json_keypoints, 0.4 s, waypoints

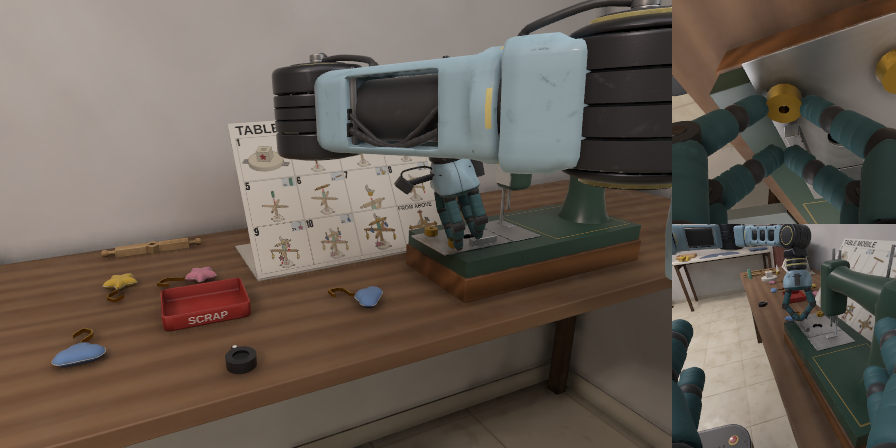R 369 -337 265, 19 98 -7, 98 -20 -9, 112, tips 19 -66 131, 19 66 131, -19 66 131, -19 -66 131. L 484 72 96, -7 -25 -97, 96 -26 0, 18, tips 19 17 130, 19 -17 131, -19 -7 127, -19 7 127. Camera -162 516 370, 90 -31 -31, -33 -94 -2
{"right": {"points": [345.7, -454.2, 273.4, 304.3, -323.8, 270.8, 432.9, -349.7, 259.3], "thumb": [18.6, -65.8, 131.2], "index": [18.6, 65.7, 131.2], "middle": [-18.6, 65.7, 131.2], "ring": [-18.6, -65.7, 131.2]}, "left": {"points": [491.5, 101.9, 212.3, 501.9, 66.8, 96.5, 465.1, 76.9, 96.4], "thumb": [18.7, 17.2, 130.4], "index": [18.6, -17.2, 130.8], "middle": [-18.6, -6.9, 127.0], "ring": [-18.6, 7.2, 127.0]}}

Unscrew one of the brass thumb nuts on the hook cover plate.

{"right": {"points": [345.7, -454.3, 273.6, 304.2, -323.8, 270.8, 432.9, -349.7, 259.5]}, "left": {"points": [487.2, 101.9, 212.8, 500.0, 71.5, 96.8, 477.4, 70.4, 96.8], "thumb": [18.8, 5.6, 125.9], "index": [18.6, 1.4, 123.3], "middle": [-18.6, -0.5, 124.2], "ring": [-18.6, 0.7, 124.1]}}
